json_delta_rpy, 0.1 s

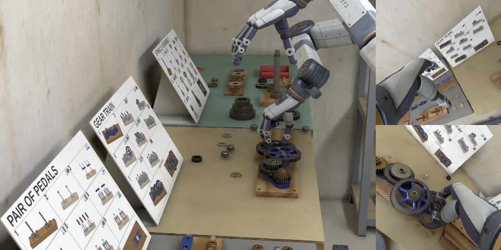R 409 -80 72, 0 0 -100, 98 20 0, 25, tips 15 28 124, 24 66 125, 6 68 125, -10 42 56, -22 41 51. L 440 337 417, 0 0 -100, -100 0 0, 96, tips 15 12 123, 21 -106 124, 4 -106 125, -13 -107 122, -28 -104 102. Base. Camera 415 1651 727, 14 -93 -33, -99 -14 -2

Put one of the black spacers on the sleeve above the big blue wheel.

{"right": {"grip": 0.10}}
